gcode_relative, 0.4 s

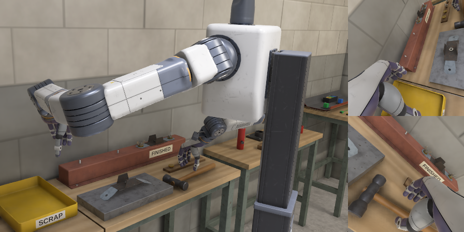R 274 -219 67, 0 0 -100, 96 -27 0, 49, tips 15 15 124, 21 79 126, 4 78 125, -12 80 122, -27 81 109. L 539 235 239, 0 0 -100, -39 92 0, 87, tips 15 4 124, 21 -98 125, 4 -98 125, -12 -99 122, -28 -99 105. Base. Camera -238 1145 669, 38 -89 -26, -91 -41 5

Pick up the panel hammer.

T1 G91 G1 X0.7 Y0.0 Z-41.7 A0.0 B0.0 C0.0 S34.3
T1 M100 (thumb) 0.1 3.6 0.0
T1 M100 (index) 0.0 -6.3 0.0
T1 M100 (middle) 0.0 -5.4 0.0
T1 M100 (ring) 0.0 -5.3 0.0
T1 M100 (little) 0.0 -5.5 0.0
T2 G91 G1 X0.0 Y0.0 Z0.0 A0.0 B0.0 C0.0 S87.4
